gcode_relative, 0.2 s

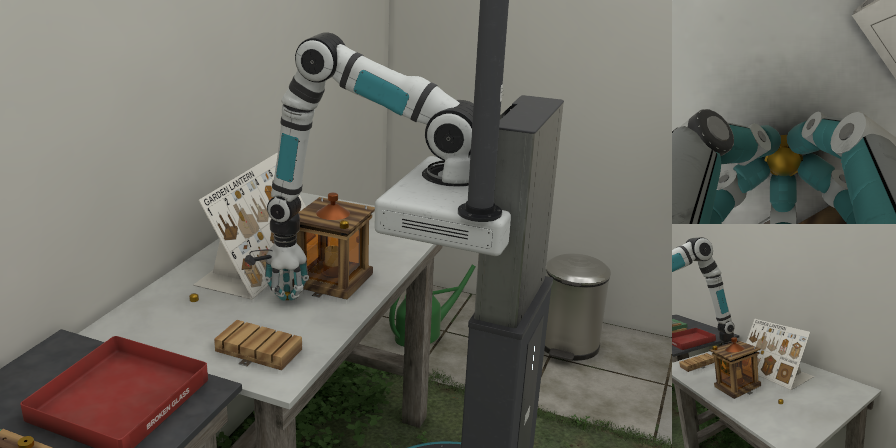R 500 27 21, 0 0 -100, -8 -100 0, 19, tips 0 -18 145, 17 -6 145, 10 14 144, -11 14 145, -17 -5 145. Base. Camera -486 1676 1073, 41 -81 -41, -89 -45 -1

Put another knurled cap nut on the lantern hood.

G91 G1 X0.0 Y8.2 Z12.3 A0.0 B0.0 C0.0 S3.8
